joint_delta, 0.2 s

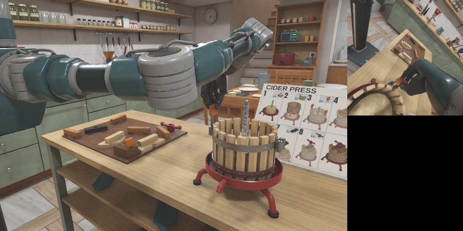R joints 94 78 -80 74 125 -104 -87, 444 -433 246, 1 0 -100, -4 100 0, 7, tips 15 36 124, 21 58 125, 3 57 126, -12 51 122, -28 53 109. Torso joints 638. Base. Camera -164 -759 414, 75 60 -28, 62 -79 -3

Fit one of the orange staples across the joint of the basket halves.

R478505495505501522485493t500515495i499491497m501494497r500501500l500501500 B500500500
